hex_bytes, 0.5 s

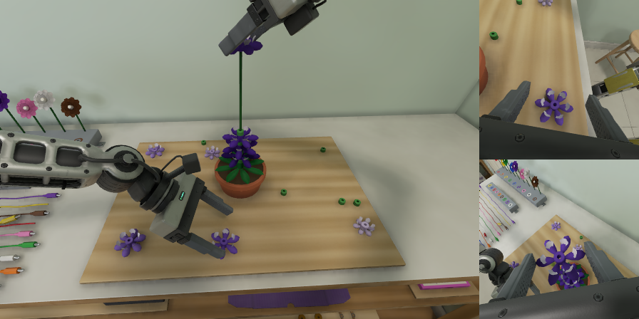R 4 106 409, -63 67 39, 52 0 85, 70. L -34 393 238, 73 67 -10, -13 0 -99, 80. Base. Head -11 42. Camera 461, 0 67 74, 100 0 0

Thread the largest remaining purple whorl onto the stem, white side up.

5C07FC9FD8008008005E980080080080080080044B800800800800800
